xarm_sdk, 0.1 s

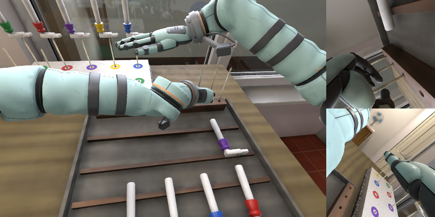R 633 -46 174, 4 38 -92, 10 92 38, 25, tips 46 87 63, 22 121 81, 3 129 86. L 640 -187 77, 86 -16 -48, 19 98 0, 7, tips 15 -25 91, 15 -53 92, 5 -36 62. Base. Head -9 23. Camera 290 -15 375, 69 -14 -71, -14 -99 6
right.set_servo_cartesian([632.5, -46.2, 173.8, 157.4, 0.1, 174.0])
right.set_gripper_position(264)
right.move_thumb(46.4, 87.2, 62.5)
right.move_index(22.1, 121.0, 81.2)
right.move_middle(3.2, 128.5, 86.1)
left.set_servo_cartesian([640.3, -186.7, 77.4, -180.0, 61.5, 169.3])
left.set_gripper_position(73)
left.move_thumb(14.6, -25.4, 90.7)
left.move_index(14.9, -53.3, 92.2)
left.move_middle(4.9, -36.4, 62.3)
base.move(0.0, 0.0, 0.0)
head.move(-8.6, 22.8)

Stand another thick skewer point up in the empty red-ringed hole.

right.set_servo_cartesian([632.6, -46.1, 173.8, 157.5, 0.0, 174.0])
right.set_gripper_position(262)
right.move_thumb(46.9, 87.0, 62.7)
right.move_index(22.0, 120.7, 81.8)
right.move_middle(3.2, 128.1, 86.7)
left.set_servo_cartesian([639.8, -185.4, 77.6, -180.0, 61.5, 169.3])
left.set_gripper_position(74)
left.move_thumb(14.7, -25.5, 90.7)
left.move_index(15.5, -53.7, 92.2)
left.move_middle(4.9, -36.6, 62.5)
